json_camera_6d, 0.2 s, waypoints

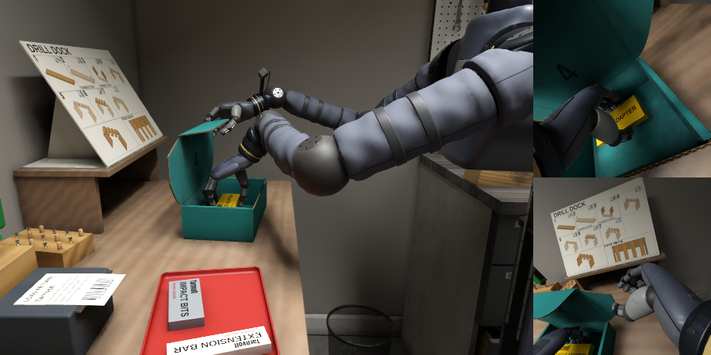R -142 -137 1099, -36 74 -57, -93 -22 30, 31, tips 15 24 124, 21 70 125, 4 70 125, -12 70 122, -28 72 109. L -94 64 965, 0 96 27, 99 3 -11, 43, tips 15 -19 124, 21 -77 125, 4 -78 125, -12 -78 122, -27 -75 109. Base. Camera 339, 0 -96 -27
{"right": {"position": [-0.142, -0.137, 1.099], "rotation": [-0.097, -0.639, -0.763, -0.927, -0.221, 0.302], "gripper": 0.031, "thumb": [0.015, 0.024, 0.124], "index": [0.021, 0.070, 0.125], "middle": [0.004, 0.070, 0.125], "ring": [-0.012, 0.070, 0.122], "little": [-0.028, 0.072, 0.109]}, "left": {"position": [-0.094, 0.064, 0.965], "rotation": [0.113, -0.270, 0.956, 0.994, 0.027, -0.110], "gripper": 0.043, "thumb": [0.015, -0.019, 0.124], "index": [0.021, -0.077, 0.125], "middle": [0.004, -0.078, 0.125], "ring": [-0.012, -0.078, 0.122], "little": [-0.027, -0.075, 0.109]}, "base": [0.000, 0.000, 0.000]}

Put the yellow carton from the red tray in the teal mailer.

{"right": {"position": [-0.142, -0.137, 1.099], "rotation": [-0.096, -0.639, -0.763, -0.927, -0.221, 0.302], "gripper": 0.031, "thumb": [0.015, 0.024, 0.125], "index": [0.021, 0.070, 0.125], "middle": [0.004, 0.070, 0.125], "ring": [-0.012, 0.070, 0.121], "little": [-0.028, 0.072, 0.109]}, "left": {"position": [-0.095, 0.079, 0.970], "rotation": [0.113, -0.270, 0.956, 0.994, 0.029, -0.109], "gripper": 0.028, "thumb": [0.016, -0.031, 0.122], "index": [0.021, -0.070, 0.124], "middle": [0.004, -0.075, 0.125], "ring": [-0.012, -0.076, 0.122], "little": [-0.027, -0.075, 0.109]}, "base": [0.000, 0.000, 0.000]}
